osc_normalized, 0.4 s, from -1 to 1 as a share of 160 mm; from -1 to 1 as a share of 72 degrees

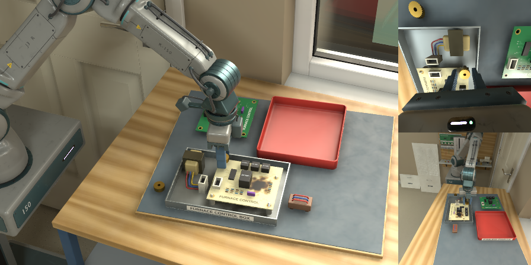R 593 151 55, 0 0 -100, -18 98 0, 34. Base. Camera 1000 -872 1122, -31 68 -67, 93 37 -5

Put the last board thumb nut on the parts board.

[0.002, 0.001, 0.001, 0.001, 0.000, -0.039, 0.68, 0.000, 0.000, 0.000]
